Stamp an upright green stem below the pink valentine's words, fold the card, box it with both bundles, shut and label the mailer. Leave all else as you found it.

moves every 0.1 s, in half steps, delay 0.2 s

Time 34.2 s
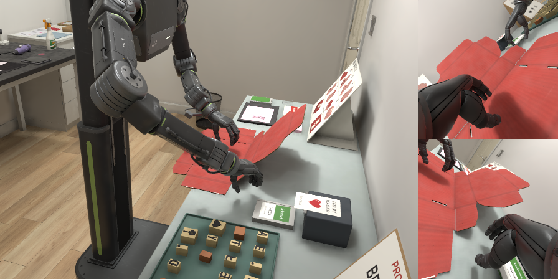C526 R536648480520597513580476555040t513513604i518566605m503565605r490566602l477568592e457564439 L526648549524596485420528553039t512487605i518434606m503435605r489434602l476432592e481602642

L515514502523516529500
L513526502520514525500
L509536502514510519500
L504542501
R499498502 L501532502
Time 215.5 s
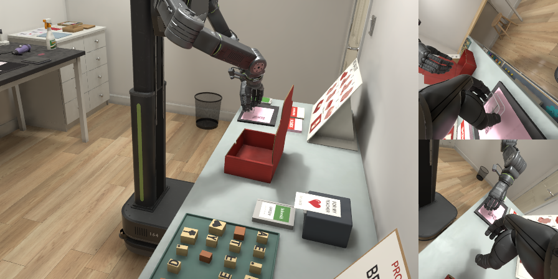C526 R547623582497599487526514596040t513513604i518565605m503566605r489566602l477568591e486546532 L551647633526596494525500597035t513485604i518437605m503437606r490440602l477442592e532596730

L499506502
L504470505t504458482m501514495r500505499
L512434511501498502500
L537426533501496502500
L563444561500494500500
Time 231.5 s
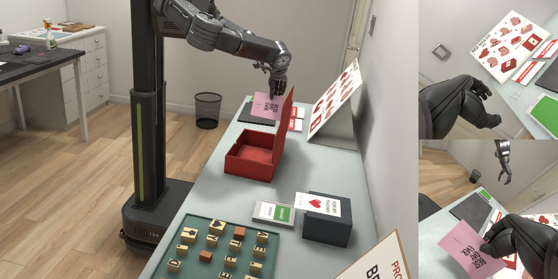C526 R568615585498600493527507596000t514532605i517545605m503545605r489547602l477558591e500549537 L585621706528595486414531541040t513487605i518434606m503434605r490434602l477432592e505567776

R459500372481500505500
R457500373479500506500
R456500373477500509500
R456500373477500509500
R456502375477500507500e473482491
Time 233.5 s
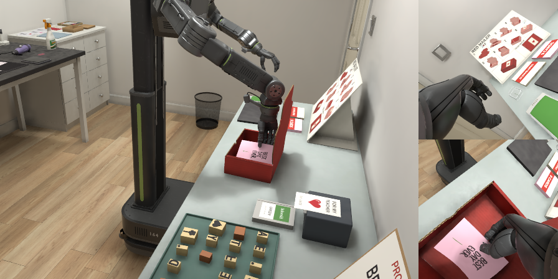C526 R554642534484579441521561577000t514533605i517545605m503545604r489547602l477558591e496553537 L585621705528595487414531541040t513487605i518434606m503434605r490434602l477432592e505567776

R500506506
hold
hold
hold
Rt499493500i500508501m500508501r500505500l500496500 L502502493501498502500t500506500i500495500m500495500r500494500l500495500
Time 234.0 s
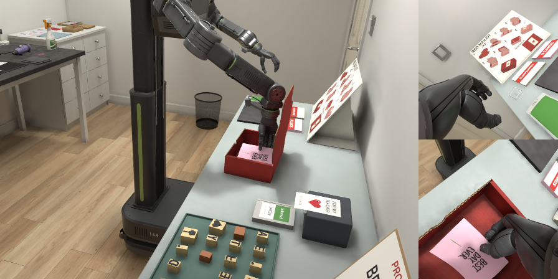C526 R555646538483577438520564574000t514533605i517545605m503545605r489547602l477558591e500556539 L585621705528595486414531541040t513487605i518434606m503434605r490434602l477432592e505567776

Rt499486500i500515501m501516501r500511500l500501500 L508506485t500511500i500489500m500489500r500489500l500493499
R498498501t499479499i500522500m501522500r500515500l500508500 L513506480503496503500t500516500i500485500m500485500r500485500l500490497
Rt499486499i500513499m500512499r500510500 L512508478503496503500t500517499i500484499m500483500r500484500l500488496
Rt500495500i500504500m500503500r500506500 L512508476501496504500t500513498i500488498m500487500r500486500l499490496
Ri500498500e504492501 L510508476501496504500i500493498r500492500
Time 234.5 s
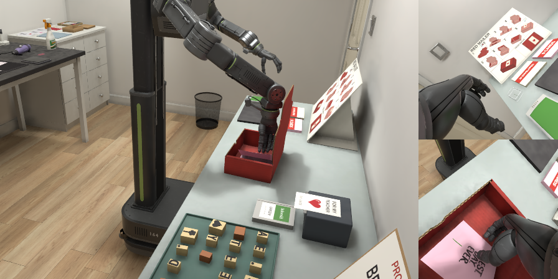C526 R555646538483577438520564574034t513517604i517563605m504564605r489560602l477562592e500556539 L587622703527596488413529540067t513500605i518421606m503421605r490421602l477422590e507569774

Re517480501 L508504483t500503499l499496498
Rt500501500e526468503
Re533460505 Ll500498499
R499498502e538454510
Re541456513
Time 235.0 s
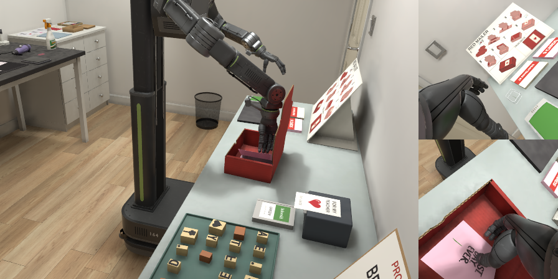C526 R555646538483577438520564574036t512515604i517563605m504563605r489563602l477565591e501553539 L589624700525596489412527538081t513510603i518411604m503411605r490410602l476412586e509574771

Re537458514
R501492516 L503502495501500502500
R504486536 L507506488501498504500
R504460549500502500500 L511508480
R502432551503504497500 L512508478501496504500
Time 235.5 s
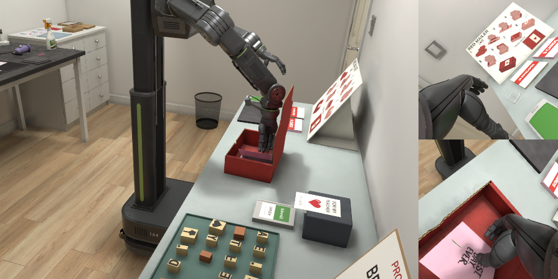C526 R555646539483577438521564574035t513515604i517563605m504563605r489563602l477565591e509545541 L589624699525596489412527538081t513510603i518411604m503411605r490410602l476412586e510574770

R499422542512510492500 L512508478
R496432530521518486500 L512508476501496504500
R496448522528524482500 L512508476501496504500
R497462518531528479500 L514506475501496504500
R497472518531528479500 L514508475501498504500
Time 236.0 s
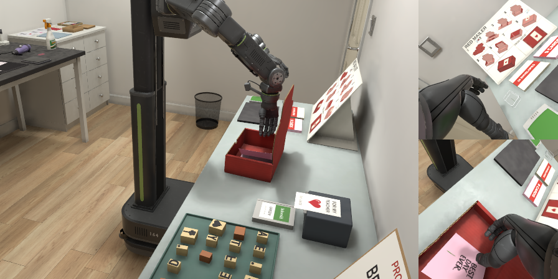C526 R556634548484582445529557577035t512515604i517563605m504563605r489563602l477565591e506537539 L592626695522597491410524536081t513510603i518411604m503411605r490410602l476412586e513580766

R499476517531528477500 L514508475501498504500
R499480517531528477500 L512508478501496504500
R499480517533528476500 L512508478501496504500
R497480518533528476500 L512508478501496504500
R497480518533528476500 L514508477501498504500
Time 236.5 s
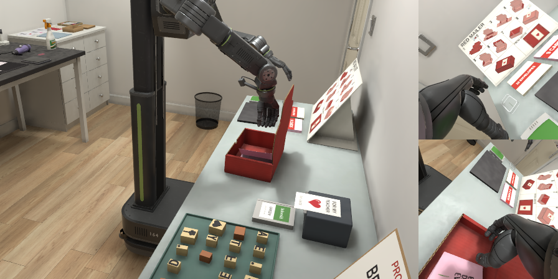C526 R556629553489594468551533579035t512515604i517563605m504563605r489563602l477565591e493536533 L595628690519598492408521534081t513510603i518411604m503411605r490410602l476412586e517585760

R499482519531530477500 L514510477502496506500
R500484521529530479500 L514508477
R503484524529532477500 L514508477503496503500
R501484527527532478500 L512508478503496503500
R505486532525534478500 L512508478501496504500
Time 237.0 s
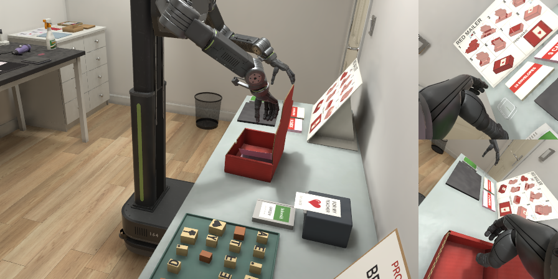C526 R556625557500600491570507571035t512515604i517563605m504563605r489563602l477565591e482539530 L598630685516599493407517532081t513510603i518411604m503411605r490410602l476412586e520589754

R507490540525536478500e491496498 L512508478501498504500
R512490555526530480500e525472501 L513508480501498504500
R511494547516530485500e552450506 L510506483501498504500e513508480
R512496534507530490500e548460507 L510506485e515506479
R512504528500536494500e539484506 L508506485501498502500
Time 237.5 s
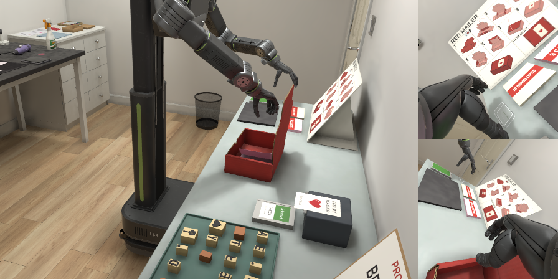C526 R559623566515599508584483552035t512515604i517563605m504563605r489563602l477565591e478538529 L601632680513599495406514530081t513510603i518411604m503411605r490410602l476412586e524592748

R516508541501540496500e538506510 L510506483501496504500
R520510557501544496500e543524511 L511506480
R524510568501546496500e550538515 L512508478501496504500
R532510576501548498500e560552522 L514508477501496504500
R540512582501548498500e571564532 L514508477501496504500
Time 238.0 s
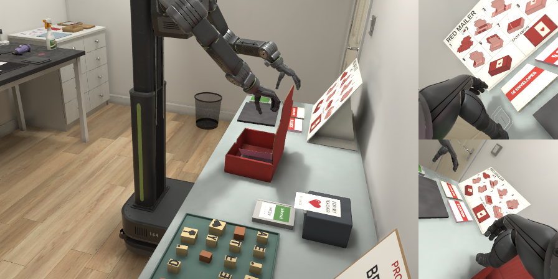C526 R563624575522597506594477527035t512515604i517563605m504563605r489563602l477565591e488535531 L604634677511599496405511529081t513510603i518411604m503411605r490410602l476412586e527594743

R554516588502544501500e593566548 L514508477501496504500
R571520594502538506500 L514508477503496503500
R586524598503532512500 L514508477503498503500
R597526599502526516500 L514510477501498504500
R601526598503522518500e623520610 L512508478501496504500
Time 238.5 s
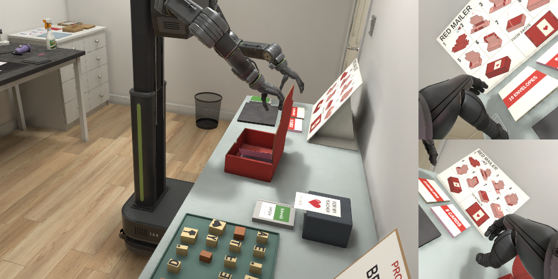C526 R574628591521598500598479497035t512515604i517563605m504563605r489563602l477565591e504546539 L607636672508600498404508526081t513510603i518411604m503411605r490410602l476412586e530595736

R602526596502520520500 L512508478501496504500
R596534589503518518500 L512508478501496504500
R582554576502516516500 L512508478501496504500
R557556554503512510500 L509506481
R532538530
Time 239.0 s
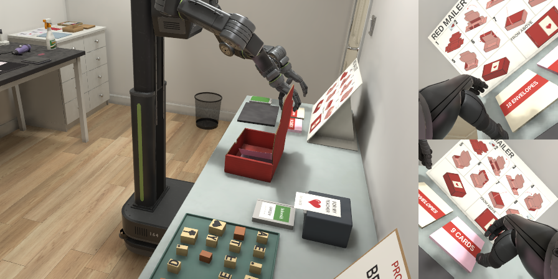C526 R593635611507600499598493481035t512515604i517563605m504563605r489563602l477565591e527552561 L610638667505600499403505524081t513510603i518411604m503411605r490410602l476412586e534596730

hold
hold
L498498499
hold
R500500500
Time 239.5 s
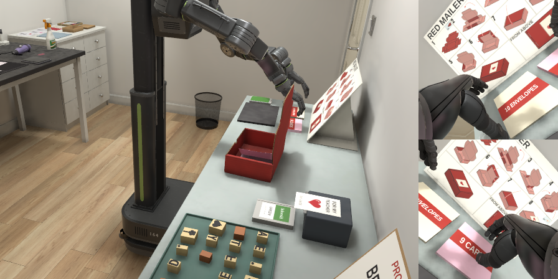C526 R599641616503600499597497477035t512515604i517563605m504563605r489563602l477565591e533557572 L611639665504600499403504523081t513510603i518411604m503411605r490410602l476412586e535596727

hold
L500500500
L501500502
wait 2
L498498501
hold
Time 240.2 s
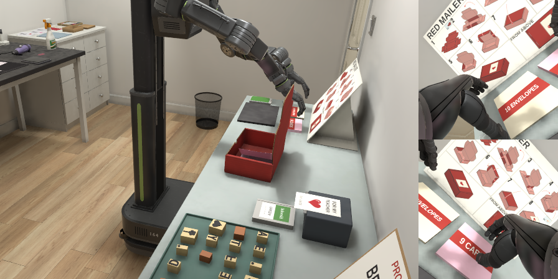C526 R599641616504600499597496477035t512515604i517563605m504563605r489563602l477565591e533558573 L612639665504600499403504523081t513510603i518411604m503411605r490410602l476412586e535596726

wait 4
Lt500501500i500499500
Lt500506498i500493497m500496498r500498499
Lt500513493i499486492m500489493r500493496l500496497
Lt498516489i499484489m500486491r500485491l499490493
Lt499514488i500486489m500486490r500484489l498487489
Lm500488491r500490492l498487487
Lr500493494l499492492
Lt501502499r500496496
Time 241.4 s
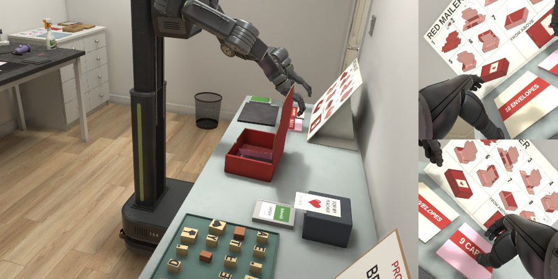C526 R599641616504600499597496477035t512515604i517563605m504563605r489563602l477565591e533558573 L612639665504600499403504523081t511527593i518394593m503396596r490396594l476404580e535596727

Ll499497496
Rt500499501i500503501
Rt500488501i500515499m500508500r500504500 Ll499498497
Rt500472497i500531493m500520498r500517500l499508499 Lt499500500
Rt499462489i500538487m500534493r500529496l499518496
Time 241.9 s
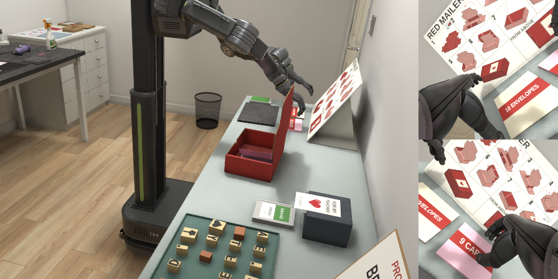C526 R599641616504600499597496477036t512515605i517564605m504563605r489563602l477565591e533558573 L612639665504600499403504523081t513531589i518390590m503389590r490389588l475397572e535596727

Rt500468485m500537486r500535489l497530487
Rt499481487i500517490m500526488r501526489l498528483
Rt501492493m500514492r501515493l500518486
Rt501497497m500505497r500509494l501508492
Ri500501499l500505494
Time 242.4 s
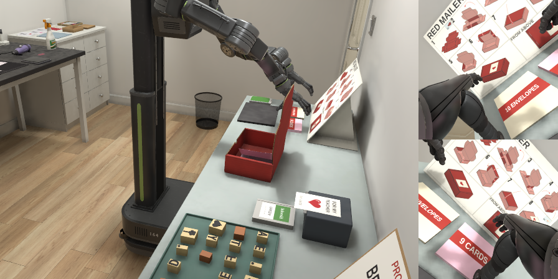C526 R599641616504600499597496477081t512472592i518607593m504606594r489602594l474595580e533558573 L612639665504600499403504523081t512531590i518390590m503389590r490389587l475396572e535596726

R498512499t500504504i500493505m500493505r500494505l502494506
R498536499t500510508i500488509m500487509r500489509l502490510e501520518
R498554499t500511508i500488509m500488509r500488509l502490509
R499556498t500509506m500495504r500494504l500496504
R500546500i500495503m500496503r500496502l500498501
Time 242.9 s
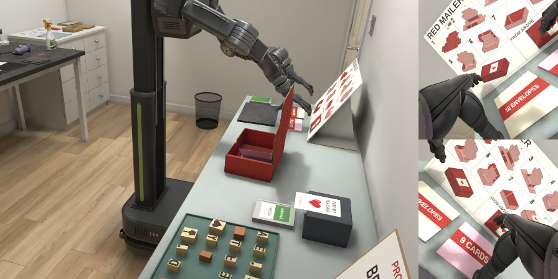C526 R599644616503600500597497477081t513473594i518604595m504604596r490603594l476598578e532559573 L612639665504600499403504523081t512531590i518390590m503389590r490389587l474396571e535596726

R502532499t500504502i500497502m500497502
R506522498t500503501i500495502m500496501
R508518498t500495497i500499501m500499501
R506514498t500499499
Rt500510503i500496502m500497501
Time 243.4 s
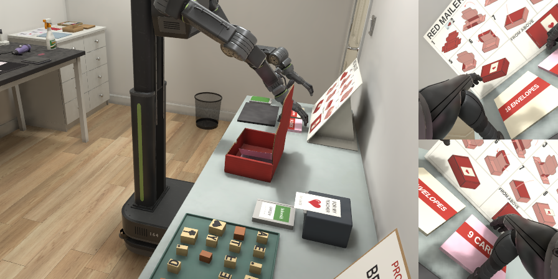C526 R600653616503600499597497477081t513484600i517594601m504595602r490596599l476593582e532565578 L612639665504600499403504523081t512531590i518390590m503389590r490389587l474396571e535596726

Rt500525506i500487503m500492501
Rt500499500i500501499m500500499
Ri500505498m500504499
Rt500491497i500506498
Rt500499500i500500501m500499501r500498501l500497503
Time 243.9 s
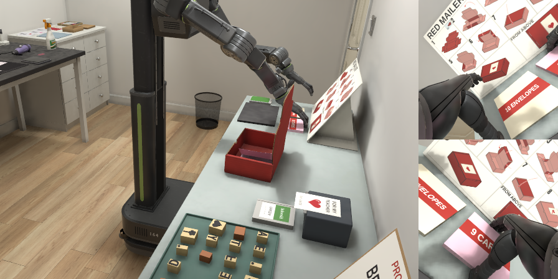C526 R601655616503600499597497477081t513491602i518590603m504591603r490596599l476593582e532566579 L612639665504600499403504523081t512531590i518390590m503389590r490389587l474395571e535596726

Rt500504503i500495503m500495503r500496503l500495504
Ri500492504r500496503
Rt500506503i500492503m500495502r500495502l500495503
Rt500507502i500499500m500495500r500493501
Rt500502501m500495500
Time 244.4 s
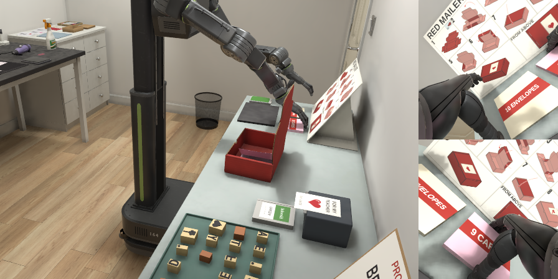C526 R601655616504600499597496477081t513486602i518591604m504591605r490593601l476589585e532566579 L612639665504600499403504523081t512531590i518390590m503389590r490389587l474395570e535596726

Rt500502501i500499500m499500500r500495500l500498501
Rt500508502i500497501m500500501r500499500
Rt500513504i500495502m500498501
Ri500496502r500498501
Rt500511503
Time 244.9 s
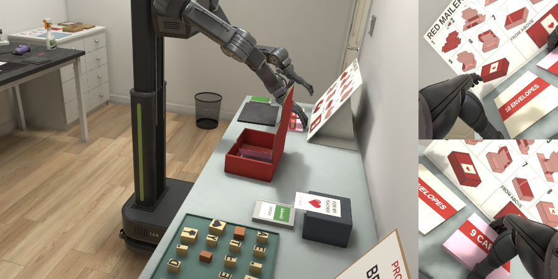C526 R601655616503600499597497477081t513486602i518589604m503588605r490587602l476584587e532566579 L612639665504600499403504523081t512531590i518390590m503389590r490389587l474395570e535596726

hold
Rr500498501
R498500499
hold
R496480499 Lt501495504i500506505m500506505r500505505l502505506
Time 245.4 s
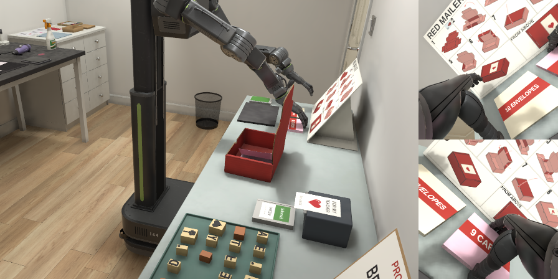C526 R601654616504600499597496477081t513489603i518590604m503588606r490588602l476584588e532566579 L612639665504600499403504523081t512531590i518390590m503389590r490389587l474395570e535596726

R489442499e506460471 Lt501490508i500512509m500512509r500511509l502509510
R474414491500502500500e502440448 Lt501489508i500511508m500512509r500511509l502505505
R453408474500504500500e490434428 Li500506504m500505504r500506504l501504504
R433418455500506500500 Lt500497502m500501500r500503502
R419434442501508502500t498509502m500497500r501499500 Lt500493502i500508503m500504500
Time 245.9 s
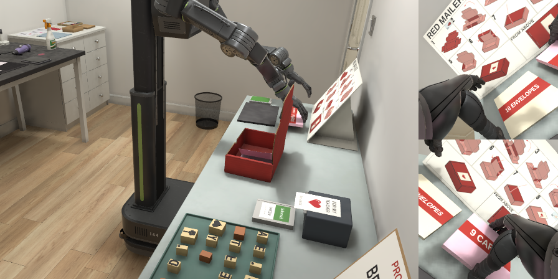C526 R599646615504600499597496477081t513489603i518589604m503588606r490588602l476584588e532561575 L612639665504600499403504523081t513522597i518401598m503400599r490399596l476402578e535596726

R412444434501510502500 Lt500503498i500501501m500502501
R409450430501510502500e443462416 Lt500501499i500499500
R409452428500510500500e438460420 Lt500491503i500504502m500502501
R407452429501510502500t501509502r500498501 Lt500501500i500499499m500499500
R415460420501510502500 L496504493t500502499i500498499m500499500
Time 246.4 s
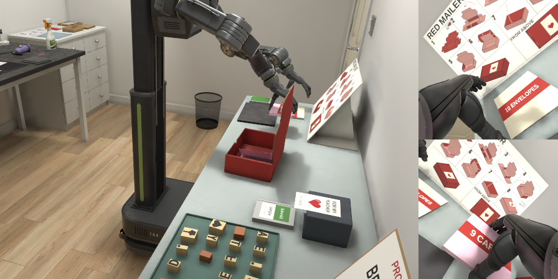C526 R582633603504600499596496471081t512489603i518589604m503588605r490589602l476584588e524551557 L612639665504600499403504523081t513519598i518403600m503402600r490401597l477404580e535596727

R429476404 L491516477
R441490388e409474437 L487526462
R450498377e401470439 L486532452t500501500
R452500374e393480445 L487532456
R453500372e387490453 L488534464
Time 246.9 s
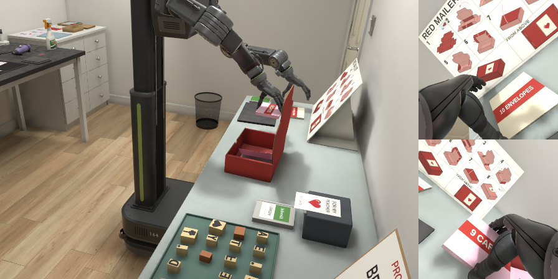C526 R568627583504600499594496466081t513490603i518590604m503588605r490589602l476584588e507545541 L611642661504600499403504523081t513519598i518402599m503402600r490401597l477404580e535597724

R454498374498500501500 L490532472500500500500
R454498374 L492532479
R454500376 L494530485
R454500374 L497528490
R455508378 L498520492
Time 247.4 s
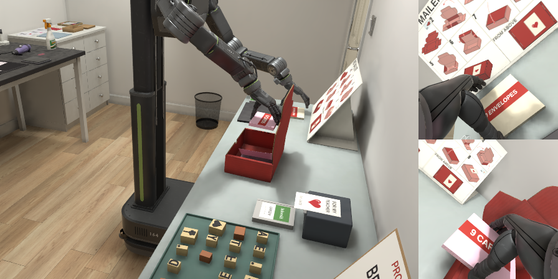C526 R559628557503600499594497466081t513490603i518590604m503588605r490589602l476584588e485542531 L609649654503600499403503523081t513519599i518402599m503402600r490401597l477404580e534599717

R456522384 L501514498
R465550408t498508502r500499500 L502510499
R477584442 L504508501
R488602474 L504506501
R494600493 L504506501
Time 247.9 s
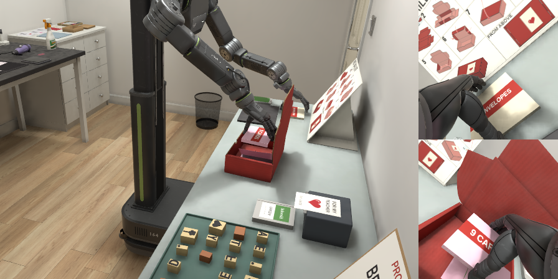C526 R551633533503600499594497466081t512489603i518589604m503588605r490589602l476584588e471541529 L609653653504600499403504523081t513519599i518402599m503402600r490401597l477404580e534599714

R497582503t501509503 L502506501
R497564505 L502506501
R497544505
L501502502
R499510504t500511503i500495502l500499501
